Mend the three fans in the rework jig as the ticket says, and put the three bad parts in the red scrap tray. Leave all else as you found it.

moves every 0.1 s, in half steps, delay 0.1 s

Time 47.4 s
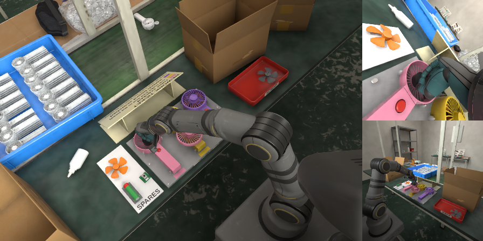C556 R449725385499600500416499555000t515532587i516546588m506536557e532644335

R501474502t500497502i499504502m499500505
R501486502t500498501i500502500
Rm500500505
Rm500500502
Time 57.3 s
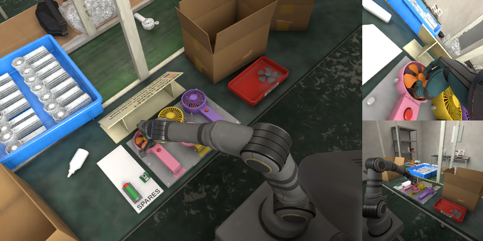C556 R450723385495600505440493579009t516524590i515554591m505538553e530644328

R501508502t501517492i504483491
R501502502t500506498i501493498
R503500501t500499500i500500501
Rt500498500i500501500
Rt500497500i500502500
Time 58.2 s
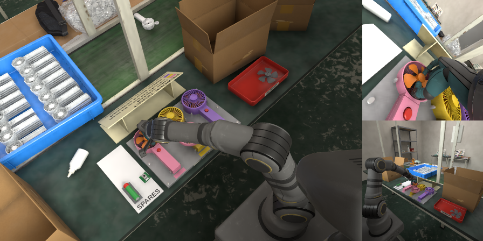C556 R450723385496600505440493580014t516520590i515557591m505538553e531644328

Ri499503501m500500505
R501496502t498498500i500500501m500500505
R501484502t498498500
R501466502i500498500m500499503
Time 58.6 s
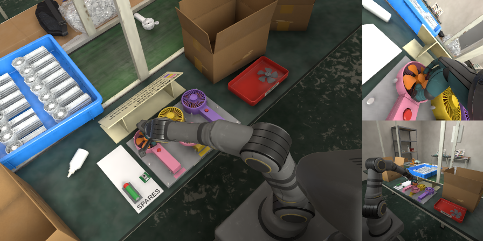C556 R450723386496600505440494580021t514517590i514562592m505537559e531644328

R501446502t500501501
R501440502t501502501m500500501
R500446500t501503500
R500464500
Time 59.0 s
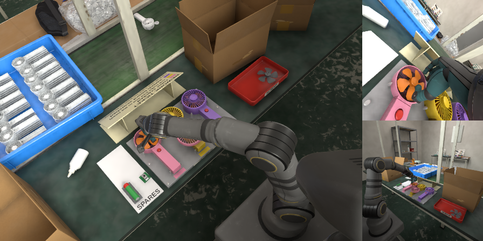C556 R450715386496600505440493580020t513516591i514561592m505536562e534643328

R501480502
hold
R501498502
hold
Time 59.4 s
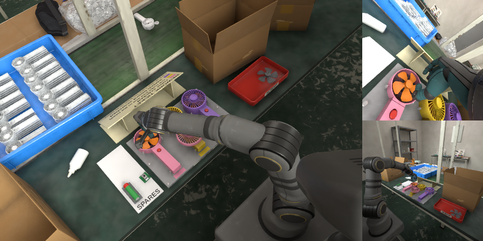C556 R450710386496600505440493580018t514518590i514561592m505537562e535642327

hold
Rt500499501i500501501
Rt500493507i499510504m500502508
Rt501479511i500528505m499517526
Rt500464507i502541500m498549534
Rt499460495i505538494m499569521
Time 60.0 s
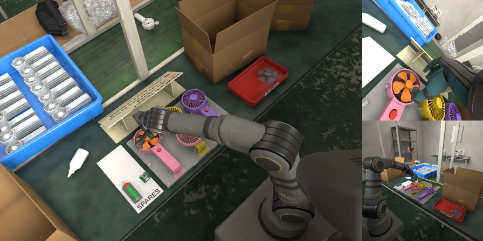C556 R450710386496600505440493580042t514506600i513578597m504543579e535642327

Rt497469488i505524492m500555505
Rt498484489m500530494
Rt500494494m500513494
Rt501498497
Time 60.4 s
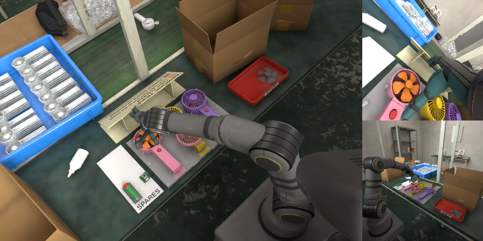C556 R450710386496600505440493580081t512470591i518609590m504606593e535642327

R506500500500494500500t501504503i500496504m500497504
R521500502500482500500t500509508i500490508m500489509
R534500502500468500500t500511509i500488509m500488509
R545500503500460500500t500509506i500493505m500494504
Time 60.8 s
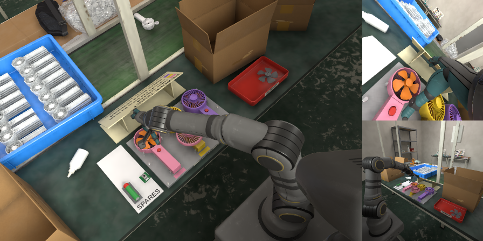C556 R452710386496600505435493576081t513474595i518604595m503603597e536642327

R547500502499456498500t500504503i500498501m500499500
R547500502499456498500t500505501i499492503m500495501
R547500502499454498500t500496497i500498501m500498501
R547500502499454498500t500499499m500499501
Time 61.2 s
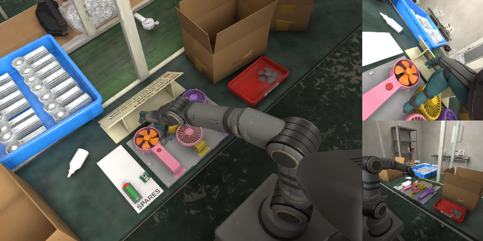C556 R460711386495600504418494556081t513482599i518596599m504597600e544640327

R546500500497454499500t500505502i500498501m500499501
R546500500498454501500t501521507i500487504m500492502
R546500500500454500500t500500501i500501500m500501500
R547498502500454500500t500494498
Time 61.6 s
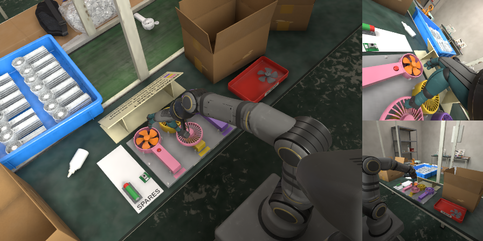C556 R468711385495600502405494532081t513490602i518589602m504593602e548639327

R545500503499454498500t500490496m500505499
R545500503499454498500
R545500503499454498500
R547500502499454498500
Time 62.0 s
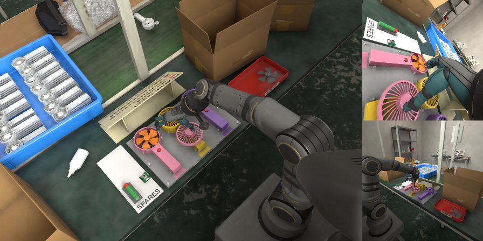C556 R476711385495600501400495504081t513482599i518597600m503598601e549639328

R546500500497456499500
R544500501497458499500
R536500501499464498500
R521502502500478500500
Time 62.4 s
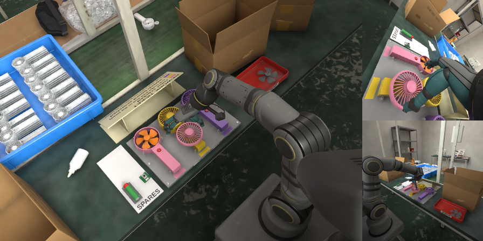C556 R484710385495600499403495478081t513482599i518597600m503598601e548640330

R509500501500490500500
R503500501
hold
hold
hold
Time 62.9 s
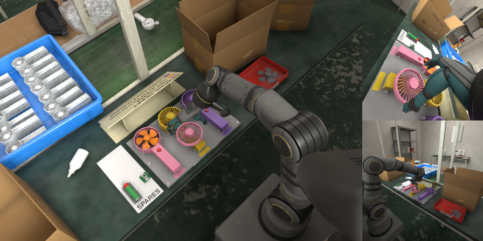C556 R486711385496600499404495471081t513482599i518597600m503598601e548640331

hold
R501514502
R503528501
R503538501
R500536500
R500530500
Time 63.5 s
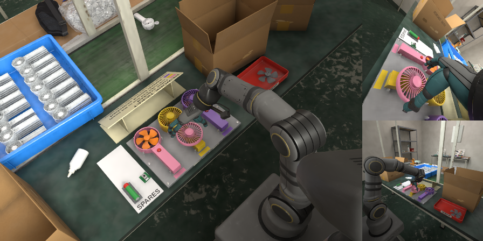C556 R486714385496600499404495471081t513482599i518597600m503598601e547640332

R500526500
hold
R501508502
hold
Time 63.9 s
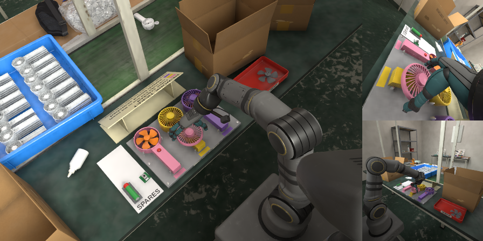C556 R486719385496600499404495471081t513482599i518597600m503598601e545641334

hold
hold
Rt500502501i500496502m500497502
Rt500504502i500494503m500494503
hold
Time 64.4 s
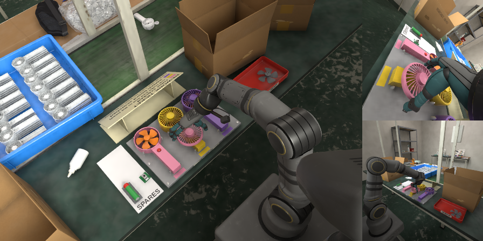C556 R486720385496600499404495471081t513482599i518595601m503596602e545641334

Rt500503502i500496503m500494503
Ri500497502m500495502
Rt500502501i500496502m500495501
Rt500504502i500495502m500495500
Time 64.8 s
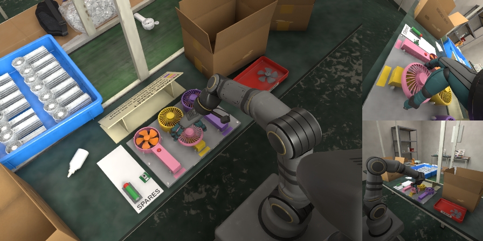C556 R486719385496600499404495471081t513486601i518591603m504589605e545641334

Rt500502501i500499500m500495500
Rt500506501i500496501m500498500
R500500500t500519504i500488503m500494501
Rt500533504i499480504m500490501
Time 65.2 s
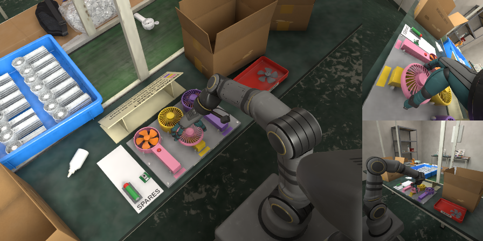C556 R486719385495600499404495471081t513487602i518589604m503587605e545641334

Rt500535503i499477504m500487501
Rt501537503i499477504m500487500
hold
hold
R498488501
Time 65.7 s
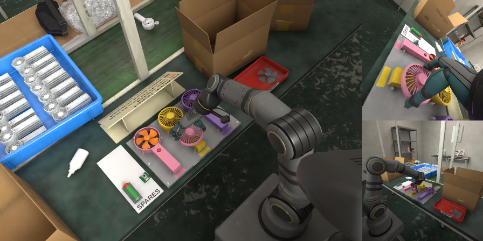C556 R486719385495600499404495471081t512488602i518587605m503585606e545641334

R494476502499502498500
R477466501500508500500
R458468499500514500500
R426478498500524500500
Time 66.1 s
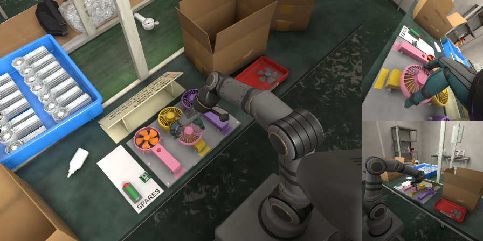C556 R485716385496600499404496473081t513488603i518587605m503586605e546640333

R403490499500532500500
R389498500500538500500
R386498498501540502500
R392500496501540502500
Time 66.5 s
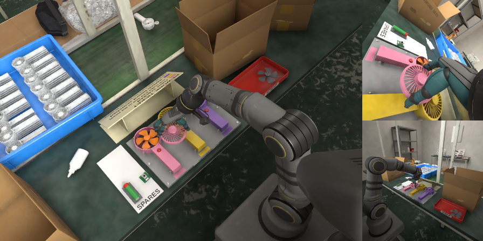C556 R470713385496600499401496489081t513488603i518587605m502587605e543641333

R403500497501538502500
R424504499501528502500
R448508500501516502500
R471508501
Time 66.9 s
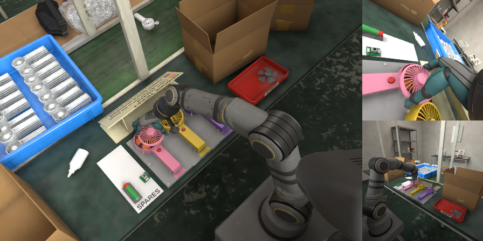C556 R453713385496600500401496512081t513488603i518587605m502587605e536643334

hold
hold
Ri498478503m502486500
hold
